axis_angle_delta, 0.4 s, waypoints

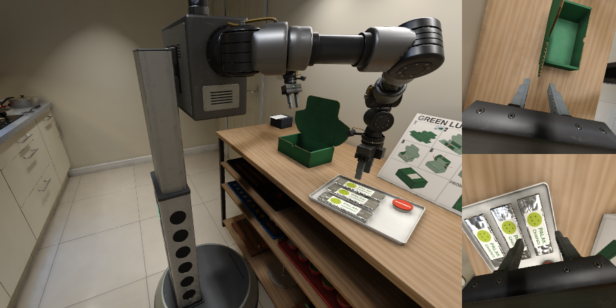R 544 -343 83, 1 1 -100, 97 22 1, 63. L 655 199 220, 0 -37 -93, -100 0 0, 36. Base. Camera -210 -781 499, 39 82 -42, 90 -43 -1

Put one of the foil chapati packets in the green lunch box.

right position: -0.3 -0.4 -6.1; rotation: -0.36 0.19 0.91 2.5
left position: 0.0 0.0 0.0; rotation: 0.49 0.20 0.85 0.1; gripper: 3.6
base: 0.0 0.0 0.0
